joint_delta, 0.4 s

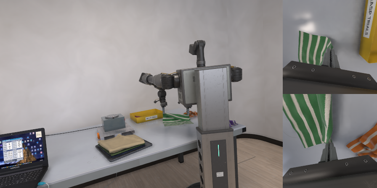R joints 94 -8 -123 80 -57 9 89, 508 11 71, 1 0 -100, 100 1 1, 2. L joints 99 31 -122 97 -61 4 65, 534 267 107, 0 0 -100, 100 0 0, 3. Torso joints 761. Base. Camera -1228 448 545, 99 2 -12, 1 -99 -11

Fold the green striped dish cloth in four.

R479497490472508498486498 L480501497492512485492503 B500500500
